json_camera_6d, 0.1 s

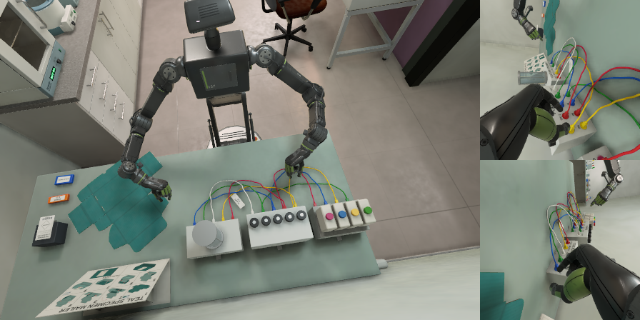R -368 190 1101, 20 90 39, 97 -23 3, 13, tips 15 27 124, 15 67 125, 6 43 74, -10 41 66, -21 39 59. L 255 71 1047, 16 90 40, 99 -16 -3, 13, tips 15 -27 125, 15 -67 125, 6 -43 74, -10 -40 66, -22 -39 60. Base. Camera 1175, -7 -42 -91
{"right": {"position": [-0.368, 0.190, 1.101], "rotation": [-0.116, -0.377, 0.919, 0.974, -0.226, 0.030], "gripper": 0.013, "thumb": [0.015, 0.027, 0.124], "index": [0.015, 0.067, 0.125], "middle": [0.006, 0.043, 0.074], "ring": [-0.010, 0.041, 0.066], "little": [-0.021, 0.039, 0.059]}, "left": {"position": [0.255, 0.071, 1.047], "rotation": [-0.036, -0.401, 0.916, 0.987, -0.158, -0.030], "gripper": 0.013, "thumb": [0.015, -0.027, 0.125], "index": [0.015, -0.067, 0.125], "middle": [0.006, -0.043, 0.074], "ring": [-0.010, -0.040, 0.066], "little": [-0.022, -0.039, 0.060]}, "base": [0.000, 0.000, 0.000]}

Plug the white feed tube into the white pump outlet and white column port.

{"done": true}
